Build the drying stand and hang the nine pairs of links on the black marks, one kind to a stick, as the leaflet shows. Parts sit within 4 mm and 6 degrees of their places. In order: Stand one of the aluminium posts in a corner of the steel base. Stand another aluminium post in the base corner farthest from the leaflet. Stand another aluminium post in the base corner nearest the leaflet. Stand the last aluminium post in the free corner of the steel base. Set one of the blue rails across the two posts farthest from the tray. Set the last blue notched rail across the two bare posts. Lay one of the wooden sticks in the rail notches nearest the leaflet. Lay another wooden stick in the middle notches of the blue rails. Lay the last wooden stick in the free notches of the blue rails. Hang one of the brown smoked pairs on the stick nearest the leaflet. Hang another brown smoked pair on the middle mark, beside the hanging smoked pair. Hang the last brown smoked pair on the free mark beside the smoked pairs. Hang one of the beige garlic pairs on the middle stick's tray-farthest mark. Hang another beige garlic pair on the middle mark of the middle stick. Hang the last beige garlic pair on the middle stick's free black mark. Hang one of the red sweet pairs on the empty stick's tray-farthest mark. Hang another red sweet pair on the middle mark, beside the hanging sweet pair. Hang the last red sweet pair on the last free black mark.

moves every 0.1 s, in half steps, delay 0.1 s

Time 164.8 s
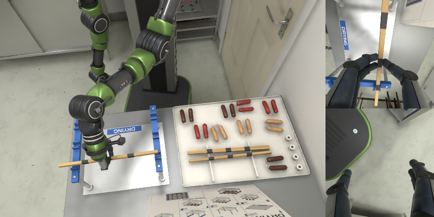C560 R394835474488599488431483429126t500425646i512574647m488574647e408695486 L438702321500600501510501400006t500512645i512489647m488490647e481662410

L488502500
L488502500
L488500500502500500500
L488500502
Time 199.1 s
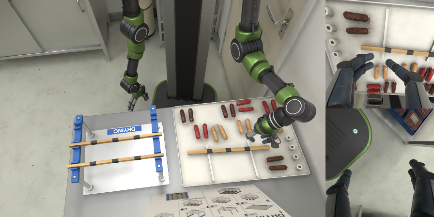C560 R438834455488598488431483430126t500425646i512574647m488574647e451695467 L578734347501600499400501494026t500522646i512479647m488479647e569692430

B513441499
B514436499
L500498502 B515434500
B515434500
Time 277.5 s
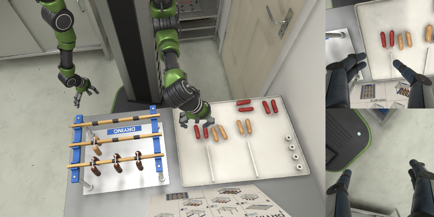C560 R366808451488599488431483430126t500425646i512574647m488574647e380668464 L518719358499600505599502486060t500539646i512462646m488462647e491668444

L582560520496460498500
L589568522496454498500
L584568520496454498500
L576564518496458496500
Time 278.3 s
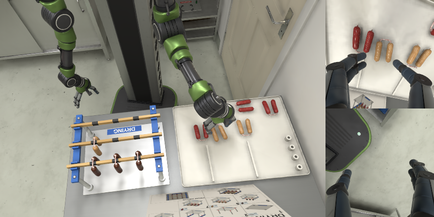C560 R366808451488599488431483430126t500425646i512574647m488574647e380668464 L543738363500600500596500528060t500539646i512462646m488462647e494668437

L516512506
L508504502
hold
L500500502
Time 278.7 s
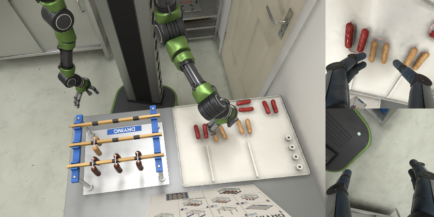C560 R366808451488599488431483430126t500425646i512574647m488574647e380668464 L546742364500600501594500533060t500539646i512462646m488462647e495667435

hold
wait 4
L500518500498502500500
L500538500498504502500
L498550500498506502500
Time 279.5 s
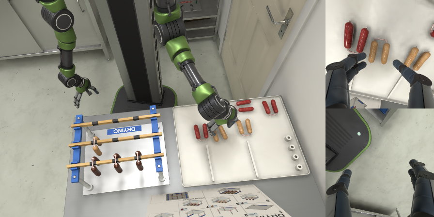C560 R366808451488599488431483430126t500425646i512574647m488574647e380668464 L546743364500600500595500532060t500539646i512462646m488462647e495667435

L498546500
L500536500
L502526500
L508514504
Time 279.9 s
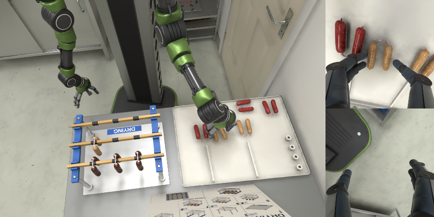C560 R366808451488599488431483430126t500425646i512574647m488574647e380668464 L546751364499600500595501530060t500539646i512462646m488462647e496667433

L514506506
L520500508
L520500508
L516500506
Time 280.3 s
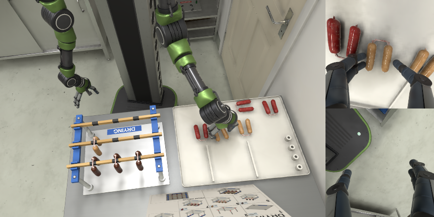C560 R366808451488599488431483430126t500425646i512574647m488574647e380668464 L548753364499600500595501530060t500539646i512462646m488461646e497667432

L508500504
L498498502
L490496502500502498500
L488494514500512498500
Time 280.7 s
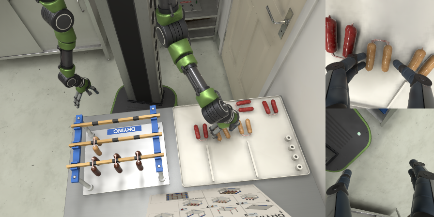C560 R366808451488599488431483430126t500425646i512574647m488574647e380668464 L550753365499600499595501530060t500539646i512462646m488461646e497667432

L489490528500524500500
L491490540500532500500
L493488540500534500500
L497492530500524500500
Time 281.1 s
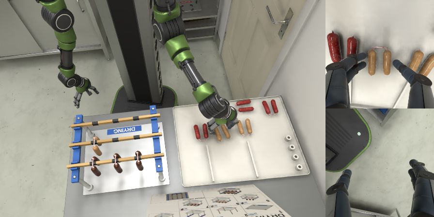C560 R366808451488599488431483430126t500425646i512574647m488574647e380668464 L548751369500600500599500517060t500539646i512462646m488462646e495668438

hold
hold
hold
hold
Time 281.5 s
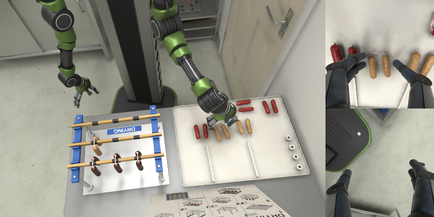C560 R366808451488599488431483430126t500425646i512574647m488574647e380668464 L548751372500600500600501509060t500539646i512462646m488462646e492668443

hold
hold
L498508500
L496516498500498498500
L496520498
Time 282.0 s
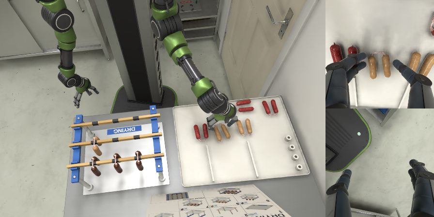C560 R366808451488599488431483430126t500425646i512574647m488574647e380668464 L548751372500600500600500509060t500539646i512462646m488462646e492668443

L498518500
L500512502
L500506502
hold
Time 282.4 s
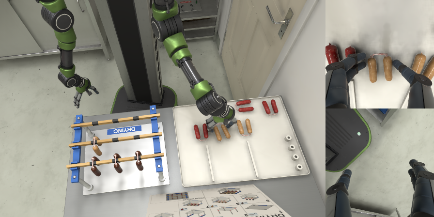C560 R366808451488599488431483430126t500425646i512574647m488574647e380668464 L548754371500600500599500510060t500539646i512462646m488462646e493668441

hold
Lt500496500i500504501m500504500
Lt500495500i500505501m500505500
Lt500495500i500505500m500505500
Lt500495500i500505500m500505500
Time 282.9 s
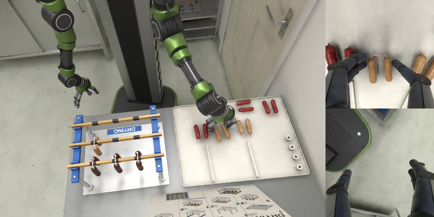C560 R366808451488599488431483430126t500425646i512574647m488574647e380668464 L548755371500600500599500510057t500537646i512463647m488463647e493668441

Lt500499500i500501500m500501500
hold
L500492502
L500452502
L500406502t500498500m500503500
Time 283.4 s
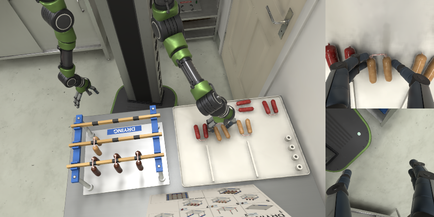C560 R366808451488599488431483430126t500425646i512574647m488574647e380668464 L548754371500600500599500510052t500535646i512467647m488465647e493668441

L496370502500504500500
L488356500500510500500
L466358493502522502500i500501500
L440368485502536502500
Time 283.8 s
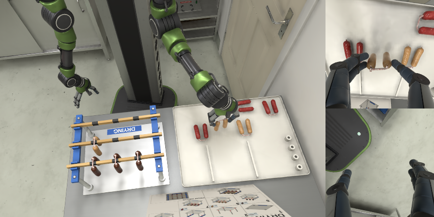C560 R366808451488599488431483430126t500425646i512574647m488574647e380668464 L547736371501600500600499508052t500535646i512467647m488465647e490668446

L413384478504546502500t500498499
L395396474504554500500
L383408469504560500500
L375418467504564500500
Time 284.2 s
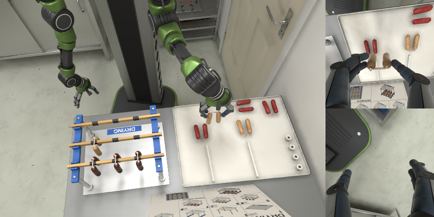C560 R366808451488599488431483430126t500425646i512574647m488574647e380668464 L537717368501600501599500488051t500535646i512468647m488465647e489668451

L371428467504566500500
L367434465504568500500
L365440465504570500500
L363446463504572500500
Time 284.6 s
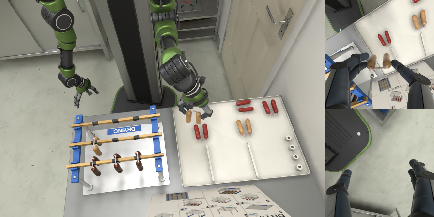C560 R366808451488599488431483430126t500425646i512574647m488574647e380668464 L513702362503600503585499448051t500534645i512468647m488465647e490668452

L359450463504574500500
L357454461504572500500
L357460461504570498500
L357464461504568498500
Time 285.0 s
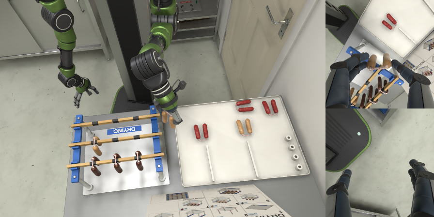C560 R366808451488599488431483430126t500425646i512574647m488574647e380668464 L493694356505600504561500420051t500534645i512468647m488465647e490668447

L355472461502564498500
L357476463502560500500
L365486465502552500500
L377496469502544500500
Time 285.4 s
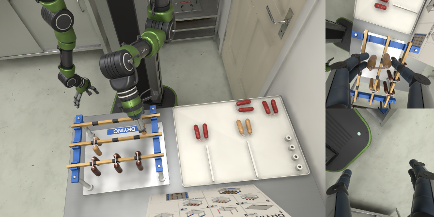C560 R366808451488599488431483430126t500425646i512574647m488574647e380668464 L468688349509600503525501403051t500534645i512468647m488465647e486668436

L399508474500534500500
L420518480500526500500
L448524487500518500500
L468526493498512502500
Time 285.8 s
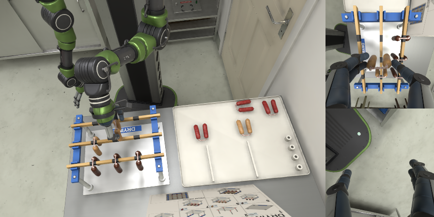C560 R366808451488599488431483430126t500425646i512574647m488574647e380668464 L448688343511599502500502400051t500534645i512468647m488465647e480666429

L486520498
hold
hold
hold
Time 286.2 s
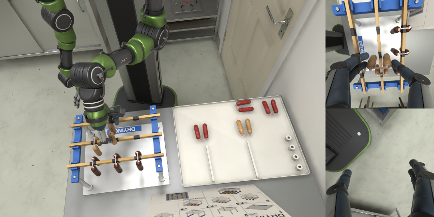C560 R366808451488599488431483430126t500425646i512574647m488574647e380668464 L442692342511599501493501400051t500534645i512468647m488465647e479666428

hold
hold
hold
hold
hold
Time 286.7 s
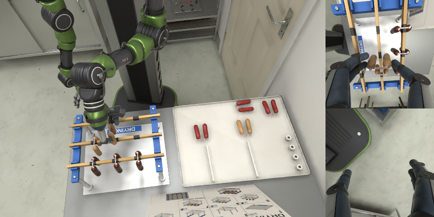C560 R366808451488599488431483430126t500425646i512574647m488574647e380668464 L442692342510599500493501400051t500534645i512468647m488465647e479666429

L502512498508504498500
L502528494512508498500
L502552494512506498500
L502568496506504500500
L502574500
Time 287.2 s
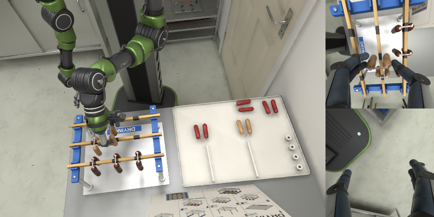C560 R366808451488599488430483430126t500425646i512574647m488574647e380668464 L442696341512599505490507401051t500534645i512468647m488465647e479665427

L502568502
L502556504
L502542504
L500530502
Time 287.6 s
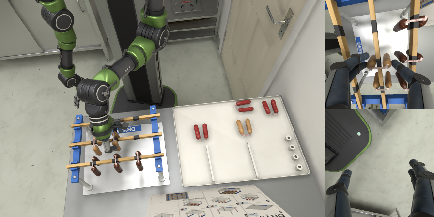C560 R366808451488599488431483430126t500425646i512574647m488574647e380668464 L442707341512599507490508401051t500534645i512468647m488465647e480666429

L500520502
hold
hold
hold
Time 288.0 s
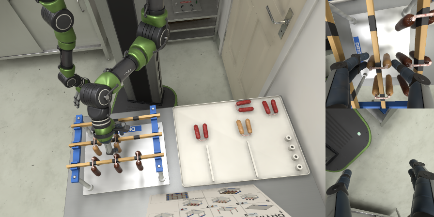C560 R366808451488599488430483430126t500425646i512574647m488574647e380668464 L442713341512599506490508401051t500534645i512468647m488465647e480666429

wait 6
Lt500499500m500501500
Lt500501500m500501500
Lt500502500i500498500m500498500
Lt500503500i500497500m500497500
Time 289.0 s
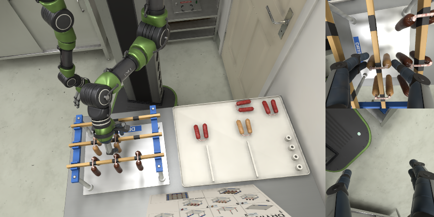C560 R366808451488599488431483430126t500425646i512574647m488574647e380668464 L442713341511599506490507401052t500535645i512468647m488465647e480666429

Lt500503500i500496500m500496500
Li500496500m500498500
Li500496500
Lt500501500
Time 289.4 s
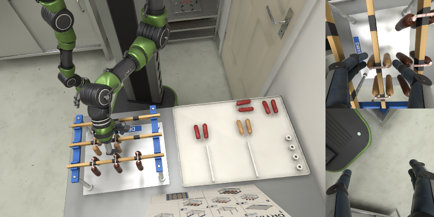C560 R366808451488599488430483430126t500425646i512574647m488574647e380668464 L442713341511599506490507401057t500538645i512465647m488462647e480666429

L502488502
L502466502
L510438502500496500500
L526414505500488500500
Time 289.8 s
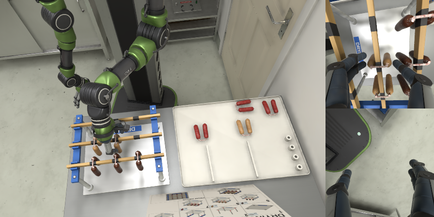C560 R366808451488599488431483430126t500425646i512574647m488574647e380668464 L443711341511599506490507401060t500538645i512462647m488462647e480666429

L558416515500476502500
L599440524500466502500
L631474533500456502500
L647502537500450502500
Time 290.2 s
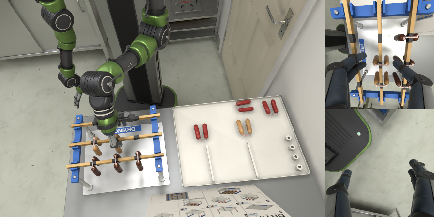C560 R366808451488599488431483430126t500425646i512574647m488574647e380668464 L451698342510599507501507400060t500539645i512462647m488462647e482666430

L651520537498446502500
L649532535498442500500
L647540535496438500500
L645546535496436500500
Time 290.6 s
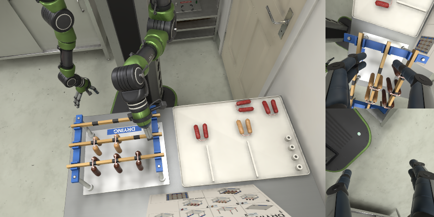C560 R366808451488599488431483430126t500425646i512574647m488574647e380668464 L476700348505600508532506405060t500539645i512462647m488462647e489668440

L645550535496432500500
L643552535496432498500
L643554535496430498500
L641556535496430498500
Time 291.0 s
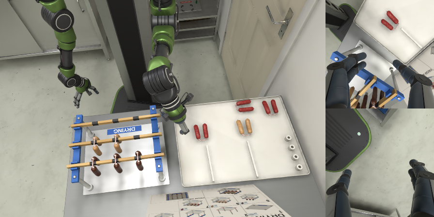C560 R366808451488599488430483430126t500425646i512574647m488574647e380668464 L501708354501600508566506425060t500539645i512462647m488462647e490668448

L641558535496430498500
L641560535496432496500
L641562535496434496500
L639562535496436494500
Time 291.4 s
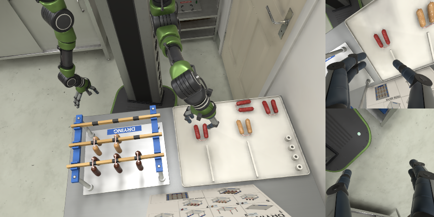C560 R366808451488599488431483430126t500425646i512574647m488574647e380668464 L525718360498600505590504458060t500539645i512462647m488462647e490668448

L639562533496438494500
L637564533496442494500
L631562531498448496500
L621558529498456496500
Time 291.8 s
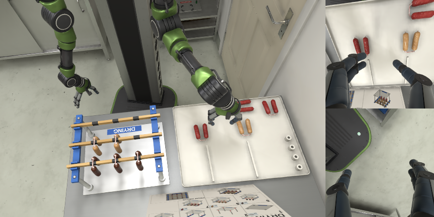C560 R366808451488599488431483430126t500425646i512574647m488574647e380668464 L549728365498600502600502494060t500539645i512462647m488462647e493668442

L607550526498464496500
L589544522498472496500
L570534518500480496500
L552524513500486498500
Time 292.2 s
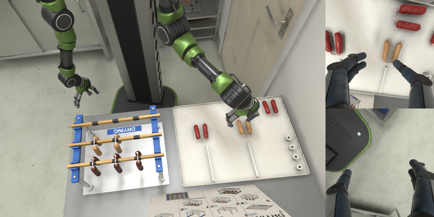C560 R366808451488599488431483430126t500425646i512574647m488574647e380668464 L568738370499600501599501517060t500539645i512462647m488462647e499667434

L532516509500490498500
L516508506
hold
hold
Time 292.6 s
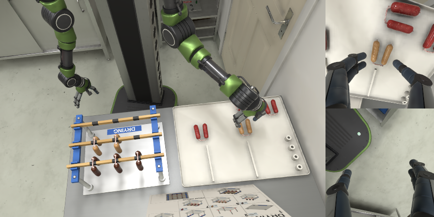C560 R366808451488599488431483430126t500425646i512574647m488574647e380668464 L575742371499600501597501524060t500539645i512462647m488462647e503666431

hold
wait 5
L500510490
L503524476498502500500
L505538466
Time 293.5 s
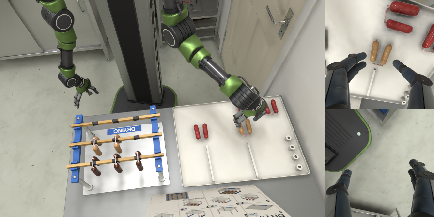C560 R366808451488599488431483430126t500425646i512574647m488574647e380668464 L575742371500600501597500524060t500539645i512462647m488462647e504666431

L505546468
L502544478
L500540490
L498530500
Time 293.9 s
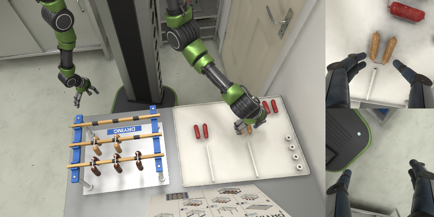C560 R366808451488599488431483430126t500425646i512574647m488574647e380668464 L576750366500600500597500523060t500539645i512462647m488462647e508664425

L500522502
hold
hold
hold
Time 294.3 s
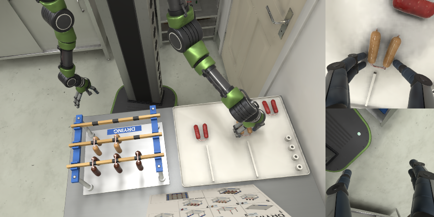C560 R366808451488599488431483430126t500425646i512574647m488574647e380668464 L576754365500600500597500523060t500539645i512462647m488462647e509663423

hold
Lt500496500i500504500m500504499
Lt500495500i500505500m500505499
Li500505500m500505500
Lt500499500i500505500m500505500
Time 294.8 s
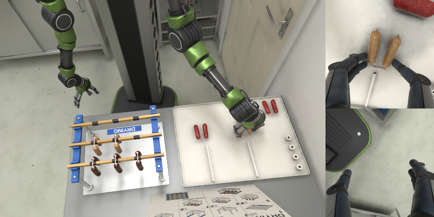C560 R366808451488599488431483430126t500425646i512574647m488574647e380668464 L576754365500600500597500523054t500536645i512465647m488465646e510663423

Lt500499500i500501500m500501500
hold
L498492502t500498500
L498452502m500499500
L498404502i500502500
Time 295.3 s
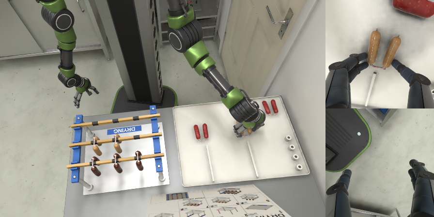C560 R366808451488599488431483430126t500425646i512574647m488574647e380668464 L576754365500600500597500523053t500535645i512465647m488467646e509663423

L490368500500504500500
L476358499500510500500
L442368491498522500500i500503499
L410386486498532500500
